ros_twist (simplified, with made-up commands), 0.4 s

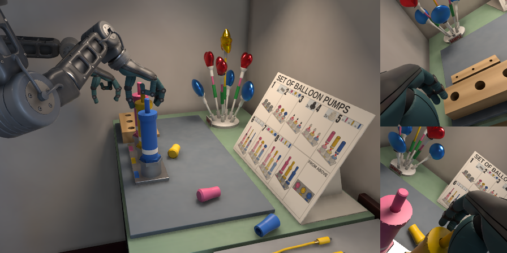R 401 28 973, 2 1 -100, 100 6 2, 58, tips 15 10 124, 24 83 126, 6 84 125, -10 41 59. L 297 354 895, -1 -1 -100, -98 -18 1, 61, tips 15 -9 125, 23 -84 126, 6 -85 126, -10 -40 66. Base. Camera 281 -912 1285, 25 89 -38, 96 -27 -1

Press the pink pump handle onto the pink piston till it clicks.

right_twist: {linear: {x: -0.002, y: 0.001, z: -0.001}, angular: {x: -0.03, y: -0.02, z: 1.94}}
right_gripper: {position: 0.058}
right_thumb: {thumb_x: 0.000, thumb_y: 0.003, thumb_z: 0.000}
right_index: {index_x: 0.000, index_y: 0.000, index_z: 0.000}
right_middle: {middle_x: 0.000, middle_y: 0.000, middle_z: 0.000}
right_ring: {ring_x: 0.000, ring_y: -0.002, ring_z: 0.008}
left_twist: {linear: {x: 0.000, y: 0.000, z: 0.000}, angular: {x: 0.00, y: 0.00, z: 0.00}}
left_gripper: {position: 0.061}
left_thumb: {thumb_x: 0.000, thumb_y: 0.000, thumb_z: 0.000}
left_index: {index_x: 0.000, index_y: 0.000, index_z: 0.000}
left_middle: {middle_x: 0.000, middle_y: 0.000, middle_z: 0.000}
left_ring: {ring_x: 0.000, ring_y: 0.000, ring_z: 0.000}
cmd_vel: {linear: {x: 0.000, y: 0.000}, angular: {z: 0.000}}
